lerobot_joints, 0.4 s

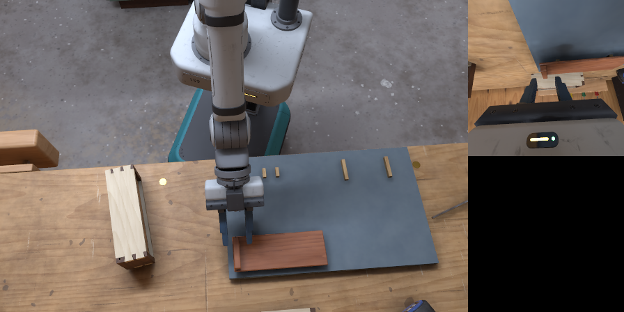R joints -22 20 131 -1 -21 1, 578 207 71, 71 29 -64, -37 93 0, 37. Torso joints 465. Camera 745 256 869, -39 -13 -91, -30 95 0
{"j1.pos": -21.7, "j2.pos": 20.0, "j3.pos": 130.5, "j4.pos": -0.7, "j5.pos": -20.6, "j6.pos": 0.6, "grip.pos": 33, "t1.pos": 464.9}

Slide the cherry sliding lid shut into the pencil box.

{"j1.pos": -21.1, "j2.pos": 24.5, "j3.pos": 126.4, "j4.pos": -2.9, "j5.pos": -21.1, "j6.pos": 2.0, "grip.pos": 33, "t1.pos": 464.9}
